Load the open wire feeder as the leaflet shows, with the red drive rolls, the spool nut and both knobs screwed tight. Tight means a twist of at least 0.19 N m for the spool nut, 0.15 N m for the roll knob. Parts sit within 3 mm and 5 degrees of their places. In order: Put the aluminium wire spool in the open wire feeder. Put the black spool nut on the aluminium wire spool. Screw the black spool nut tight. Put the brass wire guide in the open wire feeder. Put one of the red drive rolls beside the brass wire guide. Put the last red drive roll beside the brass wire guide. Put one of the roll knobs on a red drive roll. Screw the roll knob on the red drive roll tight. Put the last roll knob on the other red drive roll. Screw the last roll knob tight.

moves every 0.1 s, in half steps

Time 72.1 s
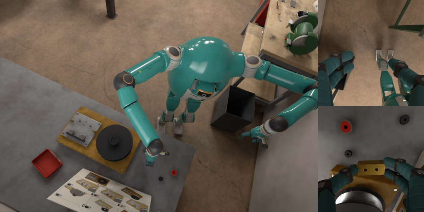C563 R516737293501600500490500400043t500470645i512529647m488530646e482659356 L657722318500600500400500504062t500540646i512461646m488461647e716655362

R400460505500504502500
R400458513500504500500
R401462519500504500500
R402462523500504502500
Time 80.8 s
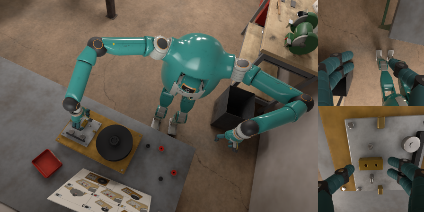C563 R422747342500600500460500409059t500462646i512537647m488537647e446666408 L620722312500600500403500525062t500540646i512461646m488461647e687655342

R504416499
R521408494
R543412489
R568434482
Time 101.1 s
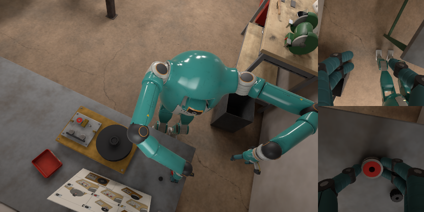C563 R558769274500600500478500402032t500476645i512524647m488525647e501677306 L639722288500600500400500506062t500540646i512461646m488461647e699655331

R500490500t500518494i500487496m500486496
R500472500i500486496m500485496
R488456500500498500500t500517494
R469444501500496500500e467458512
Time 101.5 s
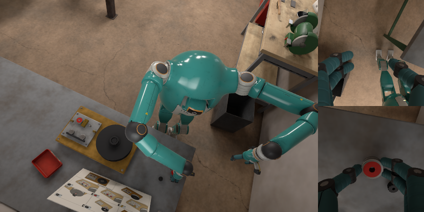C563 R556762274500600500479500402031t500476645i512524647m488525647e499673306 L639722288500600500400500506062t500540646i512461646m488461647e699655331

R447442501500492500500t500520493i500485495m500483495e451456522
R429446502500490500500t500522491i500483494m500481494e436462529
R416452501500488500500t500524490i500481493m500480493e431466536
R412458503502488500500e432474539
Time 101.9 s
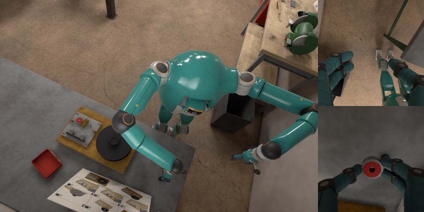C563 R540750274500600499487499401031t500476645i512524646m488525646e486665313 L639722288500600500400500506062t500540646i512461646m488461647e699655331

R410454502502488500500e433474545
R410460502502488500500e437478546
R411458500500488500500e441478548
R412458503500488500500e447482549
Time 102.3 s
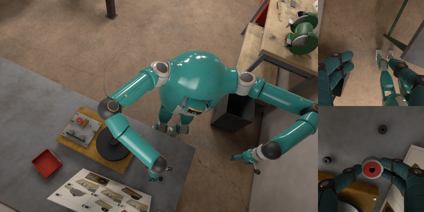C563 R520741275500600500496500400030t500476645i512524646m488525646e471660323 L639722288500600500400500506062t500540646i512461646m488461647e699655331

R410456502500488500500e450482552
R410458502500488500500
R410460502502488502500
R413456501500490502500
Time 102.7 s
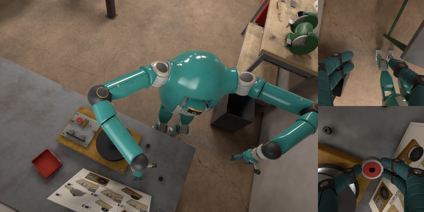C563 R500732276500600500505500400030t500476645i512524646m488525646e461656335 L639722288500600500400500506062t500540646i512461646m488461647e699655331

R421460500500490500500
R431468500500488500500
R443476500502488502500
R461482501502488502500
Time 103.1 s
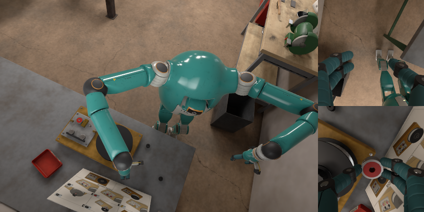C563 R486725276500600500514500401030t500476645i512524646m488525646e456655343 L639722288500600500400500506062t500540646i512461646m488461647e699655331

R478488500500490500500
hold
hold
hold
hold
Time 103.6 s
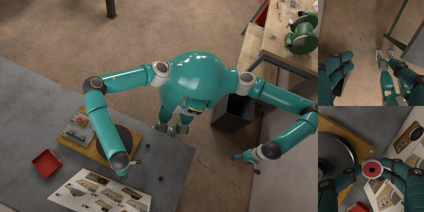C563 R484724276500600500517500402030t500476645i512524646m488525646e455655344 L639722288500600500400500506062t500540646i512461646m488461647e699655331

B500500499
B502500489
B504499472
B507499458
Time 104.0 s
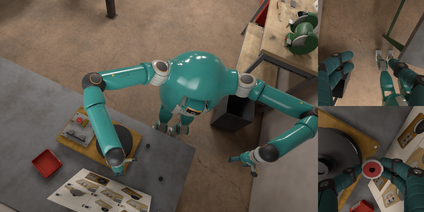C563 R479724280500600500514500401030t500476645i512524646m488525646e453655348 L635722285500600500400500510062t500540646i512461646m488461647e696655326

B507499455
B506499463
B503500480
hold
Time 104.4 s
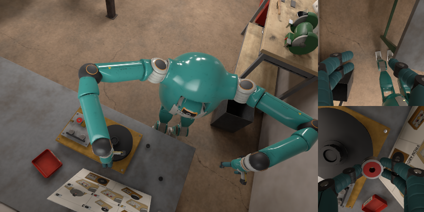C563 R467724289500600500503500400030t500476645i512524646m488525646e448655360 L622722277500600500402500521062t500540646i512461646m488461647e688655311

B500500500
B501500498
B501500495
B501500494
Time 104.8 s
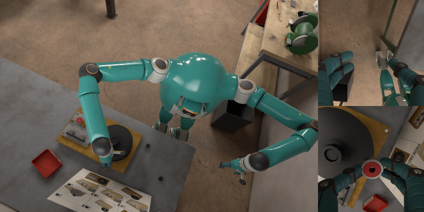C563 R466724289500600500502500400030t500476645i512524646m488525646e448655360 L621722277500600500402500521062t500540646i512461646m488461647e687655310

B501500493
B501499491
B502499489
B502500488
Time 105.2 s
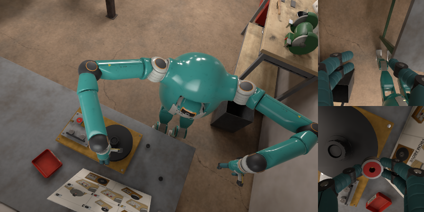C563 R463724292500600500499500400030t500476645i512524646m488525646e447655363 L617722275500600500403500524062t500540646i512461646m488461647e685655307

B502500488
B502500487
B502500485
B503500484
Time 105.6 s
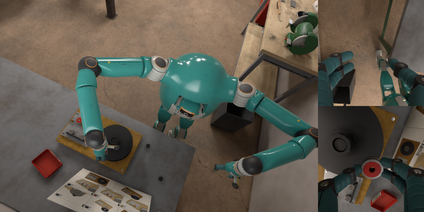C563 R459724296500600500495500400030t500476645i512524646m488525646e446655368 L612722273500600500404500529062t500540646i512461646m488461647e681655302

B503500484
B503499484
B502499484
B502500483
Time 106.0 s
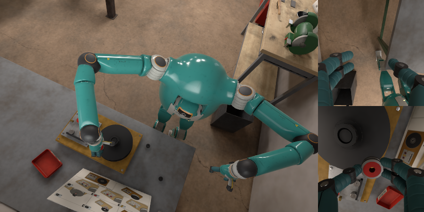C563 R454724301500600500490500400030t500476645i512524646m488525646e445655374 L607722270500600500405500533062t500540646i512461646m488461647e676655296

B503500483
B503500482
B503500483
B503499483
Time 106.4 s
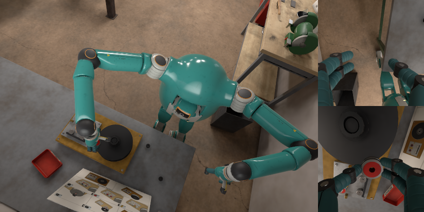C563 R449724307500600500484500401030t500476645i512524646m488525646e444655380 L599722267500600500408500538062t500540646i512461646m488461647e671655289

B503499484
B503500484
B502500484
B502500485
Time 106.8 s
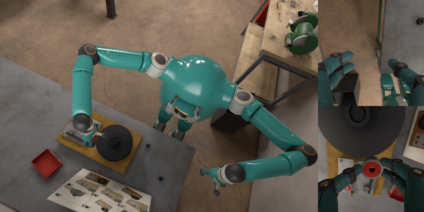C563 R445724313500600500479500402030t500476645i512524646m488525646e443655385 L593722265500600500410500543062t500540646i512461646m488461647e665655284

B502500486
B502500487
B502499489
B502499490
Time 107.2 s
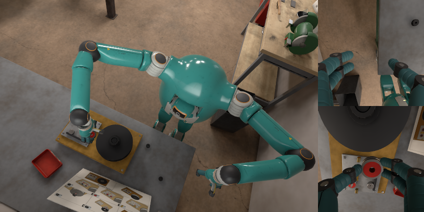C563 R442724317500600500476500403030t500476645i512524646m488525646e443655390 L588722264500600500411500546062t500540646i512461646m488461647e661655279

B502500490
B501500492
B501500494
B501500495
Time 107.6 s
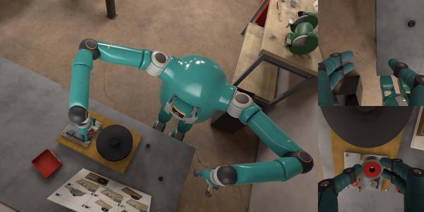C563 R440724320500600500473500404030t500476645i512524646m488525646e443655393 L585722264500600500412500548062t500540646i512461646m488461647e658655277

B501500496
B500500497
hold
hold
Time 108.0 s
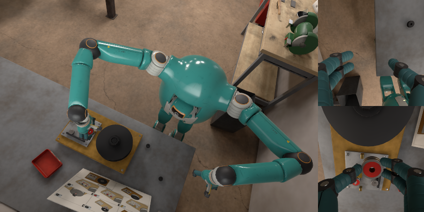C563 R439724321500600500473500404030t500476645i512524646m488525646e443655394 L584722264500600500413500549062t500540646i512461646m488461647e657655276

hold
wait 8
Rt500523491m500479493
hold
hold
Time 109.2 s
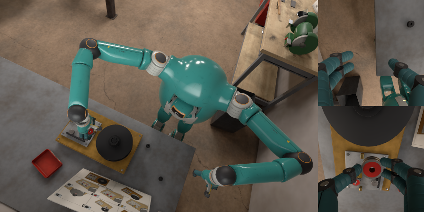C563 R439724321500600500473500404030t500476645i512524646m488525646e443655394 L584722264500600500413500549062t500540646i512461646m488461647e657655276

hold
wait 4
R493512515500504500500
R484524534500508500500
R473538550500510500500
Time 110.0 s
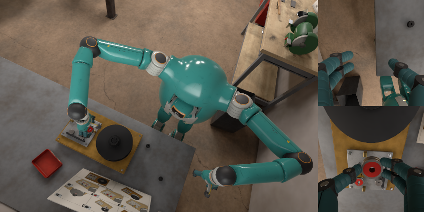C563 R437728325500600500469500405030t500476645i512523646m488525646e442656397 L584722263500600500413500549062t500540646i512461646m488461647e657655276

R467548559500510500500
R469552562500508500500
R474550552500508500500
R484544532500510500500
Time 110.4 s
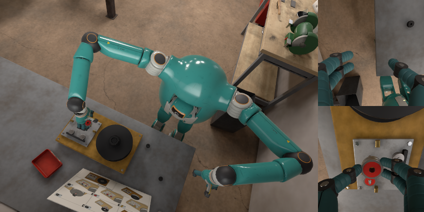C563 R431739338500600500462500407030t500476645i512523646m488525646e442659407 L584722264500600500413500549062t500540646i512461646m488461647e657655276

R494536513500510500500
R497518504
hold
R500500500
hold
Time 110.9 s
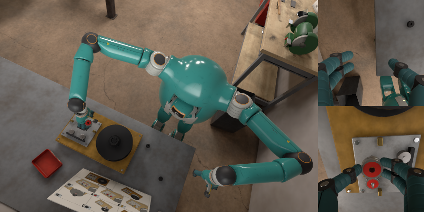C563 R430743338500600500459500409030t500476645i512523646m488525646e441660408 L584722264500600500413500549062t500540646i512461646m488461647e657655276

hold
hold
R500508500
R500518500
R500522500
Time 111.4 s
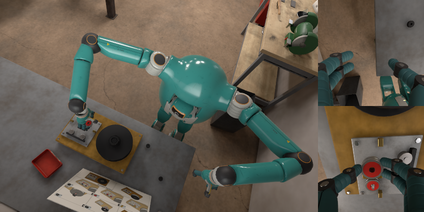C563 R430745338500600500459500409030t500476645i512523646m488525646e441661407 L584722264500600500413500549062t500540646i512461646m488461647e657655276

R500520500
R500516500
R500512500
R502508500
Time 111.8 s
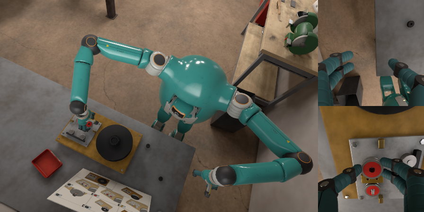C563 R430748338500600500459500409030t500476645i512523646m488525646e441662406 L584722264500600500413500549062t500540646i512461646m488461647e657655276

R502506500
R500506500
R500506500
R500504500
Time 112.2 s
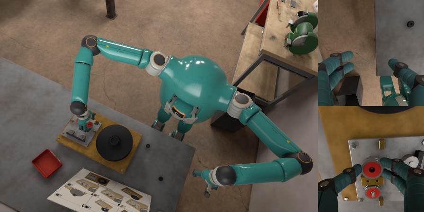C563 R430750338500600500459500409030t500476645i512523646m488525646e441663406 L584722264500600500413500549062t500540646i512461646m488461647e657655276

R500504500
hold
hold
hold
R500504500
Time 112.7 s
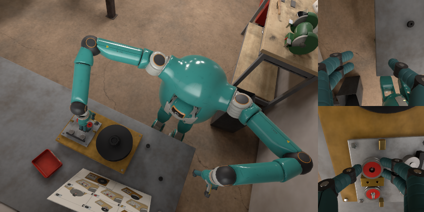C563 R430750338500600500459500409030t500476645i512523646m488525646e441663406 L584722264500600500413500549062t500540646i512461646m488461647e657655276

R500510500
R500512500
R500512500
R500508500e501496496
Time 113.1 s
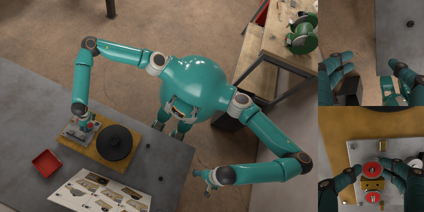C563 R430753338500600500459500409030t500476645i512523646m488525646e440664405 L584722264500600500413500549062t500540646i512461646m488461647e657655276

R500506500
hold
hold
hold
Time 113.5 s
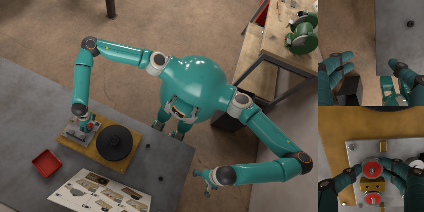C563 R430754338500600500459500409030t500476645i512523646m488525646e440663404 L584722264500600500413500549062t500540646i512461646m488461647e657655276

Rt500512497i500490498m500489497
Rt500501500i500499500m500499500
Rt500499500i500501500m500501500
Rt500498500i500503500m500503500
R500502500t500497500i500504500m500504500
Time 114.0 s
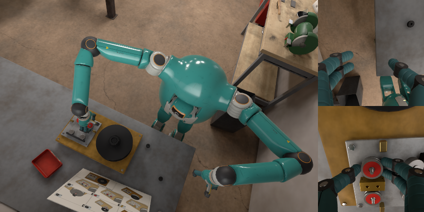C563 R430754338500600500459500409035t500474646i512526647m488527647e440663404 L584722264500600500413500549062t500540646i512461646m488461647e657655276

Rt500492500i500508500m500508500
Rm500506500
hold
Rm500501500
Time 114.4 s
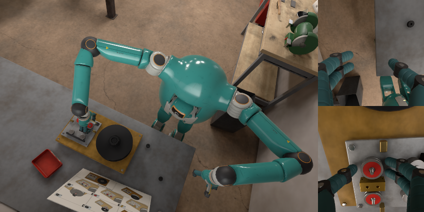C563 R430754338500600500459500409050t500466646i512533647m488533647e440663404 L584722264500600500413500549062t500540646i512461646m488461647e657655276

hold
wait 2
R500480500
R500456500
R500434500500498500500
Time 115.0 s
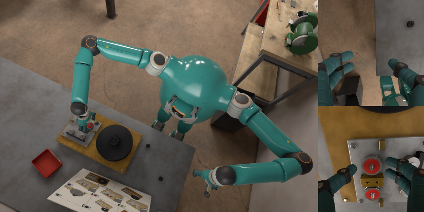C563 R430749338500600500459500409050t500466646i512533647m488533647e441662406 L584722264500600500413500549062t500540646i512461646m488461647e657655276

R504420499500496500500
R517410495500496500500
R534410490500494500500
R560430482500492500500
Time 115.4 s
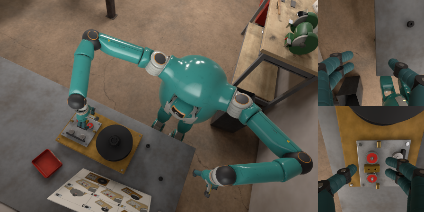C563 R434730337499600499463499407050t500466646i512533647m488533647e442657410 L584722264500600500413500549062t500540646i512461646m488461647e657655276

R583456476500494498500e502480480
R596480472502494498500
R603492471502494500500
R603500471500494500500
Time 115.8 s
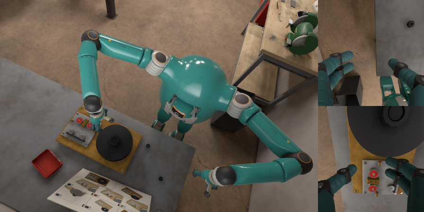C563 R455724331499600500467500405050t500466646i512533647m488533647e443654403 L584722264500600500413500549062t500540646i512461646m488461647e657655276

R601500471500492498500
R601500471500492498500e507488438
R603500471500494498500e512486431
R603500471500494500500e515490426
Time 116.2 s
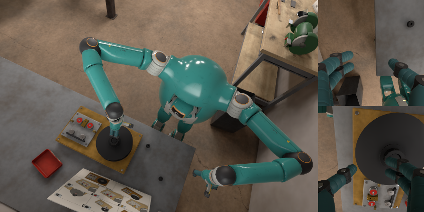C563 R477724325500600500473500404050t500466646i512533647m488533647e444652389 L584722264500600500413500549062t500540646i512461646m488461647e657655276

R601500471498494500500e522490421
R601508471498494498500
R596518472500494498500
R583542476500492500500
